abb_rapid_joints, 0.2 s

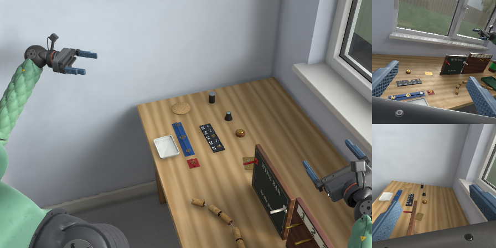R joints -53 57 73 116 -43 43 -75, 514 -699 1142, 87 49 -7, 48 -79 38, 110. L joints 42 30 -14 99 -69 72 -43, 818 170 1114, 11 -99 -7, -99 -11 3, 110. Torso joints 604. Camera -274 -589 1872, 72 25 -65, 30 -95 -4
T_ROB_R: MoveAbsJ [-53.1,57.1,72.7,116.3,-43.3,42.7,-75.4], vmax, fine, tool0;
T_ROB_R: g_MoveTo 110.0;
T_ROB_L: MoveAbsJ [42.0,29.8,-13.9,99.1,-69.2,71.7,-43.1], vmax, fine, tool0;
T_ROB_L: g_MoveTo 110.0;
Set_torso [604.2];

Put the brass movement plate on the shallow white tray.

T_ROB_R: MoveAbsJ [-51.5,57.4,71.5,116.3,-44.7,42.0,-75.2], vmax, fine, tool0;
T_ROB_R: g_MoveTo 105.0;
T_ROB_L: MoveAbsJ [42.5,29.9,-14.7,99.3,-69.8,71.5,-41.6], vmax, fine, tool0;
T_ROB_L: g_MoveTo 106.0;
